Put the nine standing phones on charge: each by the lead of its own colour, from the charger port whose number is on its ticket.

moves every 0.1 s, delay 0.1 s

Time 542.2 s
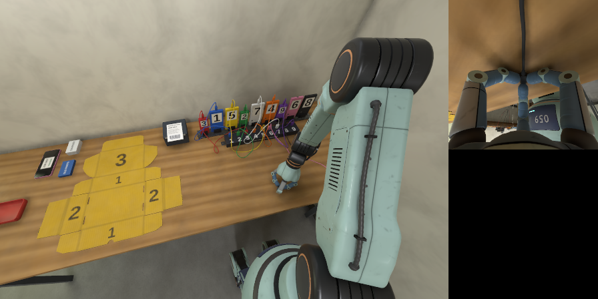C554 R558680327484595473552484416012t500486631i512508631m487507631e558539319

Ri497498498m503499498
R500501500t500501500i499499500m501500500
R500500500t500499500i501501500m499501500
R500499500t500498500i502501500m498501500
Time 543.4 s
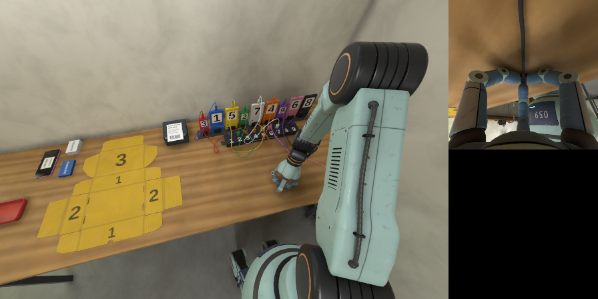C554 R559680328481593468552481417012t500486631i512508632m488507631e560541320

R500502500t500503499i496496498m503498499
Rm502499500
hold
R500500500
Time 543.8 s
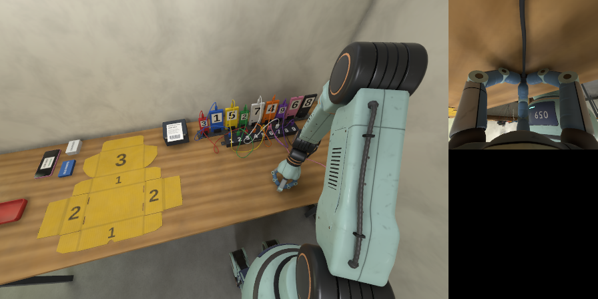C554 R559680328481593468552481417009t500486631i511508632m490505630e559541320

R500493500
R500484500i497495497m500501501
R500474500i498496498m499501502
R500466500500499501500
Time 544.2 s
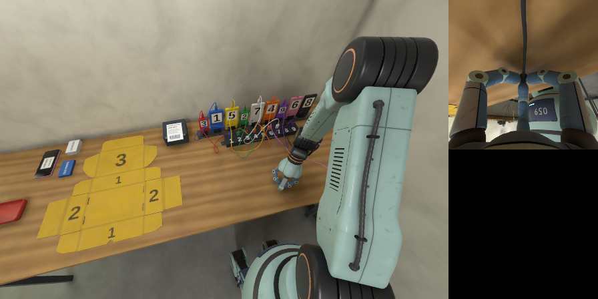C554 R558673328482593468552481417009t500486632i511508632m490506630e559536316

R501455503502496502500
R501450507505490504500i498495497
R502455512511480507500t500503498i497495497
R502466518516470510500t500504498i496495496m501499499
